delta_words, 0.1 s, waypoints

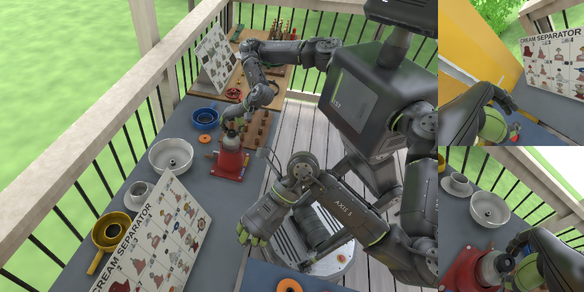R 47 752 809, 1 100 0, -92 1 38, 36, tips 15 22 124, 24 73 125, 6 73 125, -10 42 57, -22 41 52. L 77 641 311, -4 100 -3, 79 5 61, 17, tips 15 -31 124, 24 -63 125, 6 -63 125, -10 -40 66, -21 -39 60. Base. Camera 964, -1 72 69, 100 1 0

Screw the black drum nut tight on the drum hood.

R down 1 ccw 19t500499500i500500500m500500500r500498506l501498506 L right 0 tipleft 1t500500501i500501500m500500500r500500499l500500500 B500500500
